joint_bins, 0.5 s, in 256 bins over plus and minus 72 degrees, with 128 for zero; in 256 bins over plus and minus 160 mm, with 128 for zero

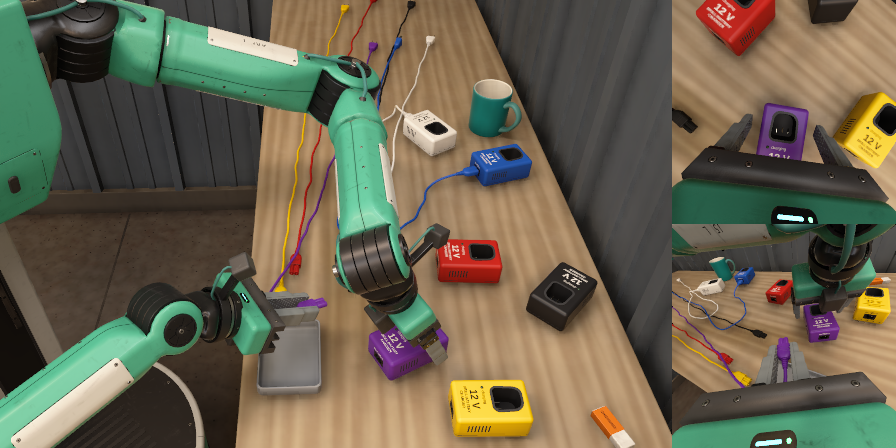R joints 56 7 -82 99 -142 37 21, 490 271 95, 23 86 -46, 96 -26 0, 18. L joints 59 50 -68 99 -131 101 114, 611 381 45, 12 39 -91, 95 -31 -1, 90. Torso joints 653. Camera 928 -131 795, -50 54 -68, 73 68 0

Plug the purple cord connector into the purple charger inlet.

128 128 128 128 128 128 128 0 125 128 127 124 126 122 126 209 128
